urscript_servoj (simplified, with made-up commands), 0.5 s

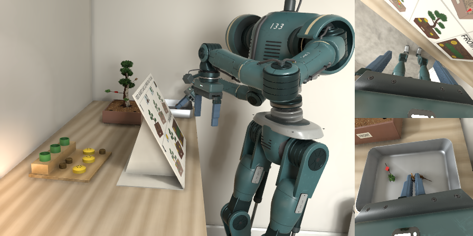R joints -30 9 72 103 67 -70 -53, 171 -601 888, 69 -16 -71, -23 -97 0, 8. L joints 72 27 -80 116 -103 98 -94, 361 59 1019, 0 0 -100, 0 -100 0, 110. Torso joints 496. Base. Camera 895 1039 1317, -39 -88 -26, -92 39 5
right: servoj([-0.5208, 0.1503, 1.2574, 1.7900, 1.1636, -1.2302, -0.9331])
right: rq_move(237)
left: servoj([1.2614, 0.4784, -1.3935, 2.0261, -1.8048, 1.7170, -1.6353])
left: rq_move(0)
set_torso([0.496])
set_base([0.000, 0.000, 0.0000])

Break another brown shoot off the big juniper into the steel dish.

right: servoj([-0.5190, 0.1488, 1.2546, 1.7881, 1.1602, -1.2256, -0.9351])
right: rq_move(211)
